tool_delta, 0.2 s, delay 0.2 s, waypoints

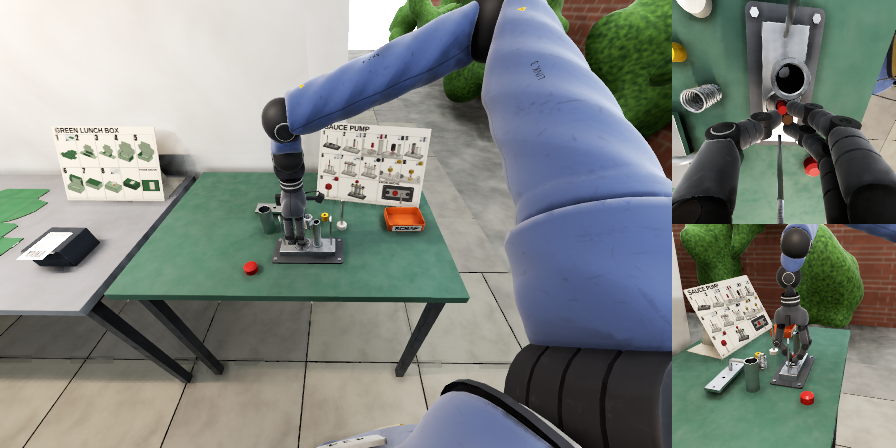R -118 538 536, 0 100 -5, -1 -5 -100, 2, tips 0 -13 176, 15 12 178, -15 10 178. Camera 609, 0 67 74, 100 0 0

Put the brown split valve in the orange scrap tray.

R501499503500500500499t500505498i500495498m500497499
